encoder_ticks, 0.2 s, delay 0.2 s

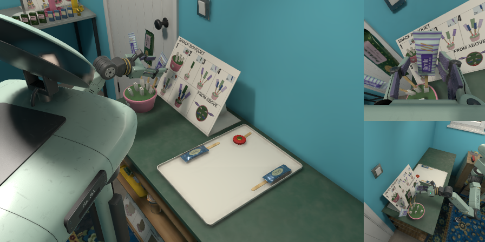R joints -68 68 57 115 109 56 19, 838 49 254, 84 -45 -30, -54 -72 -43, 66. Torso joints 591. Base. Camera -305 -457 923, 75 26 -61, 33 -94 0
1272,2823,2702,3354,3293,2680,2260,66,591,0,0,2048

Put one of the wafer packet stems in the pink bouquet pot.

1244,2861,2694,3447,3285,2773,2138,66,591,0,0,2048
